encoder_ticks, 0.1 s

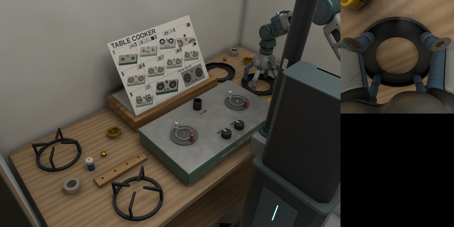R joints -10 -70 45 88 0 47 -25, 307 465 24, 0 0 -100, -24 97 0, 133, tips 0 -76 160, 76 0 160, 0 76 160, -76 0 160. Torso joints 585. Base. Camera -794 -192 832, 48 60 -64, 77 -64 -2
1938,1256,2564,3049,2050,2579,1764,133,0,-76,160,76,0,160,0,76,160,-76,0,160,585,0,0,2048

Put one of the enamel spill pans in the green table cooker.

1937,1254,2520,3053,2050,2619,1767,160,0,-99,152,100,0,152,0,101,152,-100,0,152,585,0,0,2048
